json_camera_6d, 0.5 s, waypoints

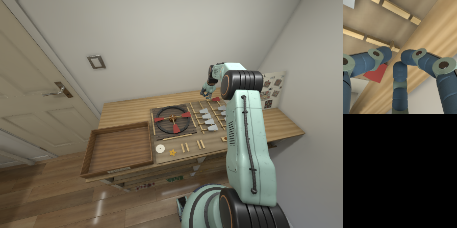R 280 -148 920, 5 44 90, -22 -87 44, 10, tips 0 -19 146, 9 5 146, -8 5 146. Base. Head -12 50. Camera 1561, 0 -64 -77
{"arm": {"position": [0.280, -0.148, 0.920], "rotation": [-0.974, 0.219, -0.059, -0.222, -0.870, 0.440], "gripper": 0.010, "thumb": [0.000, -0.019, 0.146], "index": [0.009, 0.005, 0.146], "middle": [-0.008, 0.005, 0.146]}, "base": [0.000, 0.000, 0.000], "head": [-0.209, 0.873]}

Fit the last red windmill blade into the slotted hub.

{"arm": {"position": [0.337, -0.147, 0.985], "rotation": [-0.975, 0.219, -0.039, -0.216, -0.890, 0.402], "gripper": 0.010, "thumb": [0.000, -0.019, 0.146], "index": [0.009, 0.005, 0.147], "middle": [-0.008, 0.005, 0.146]}, "base": [0.000, 0.000, 0.000], "head": [-0.209, 0.873]}
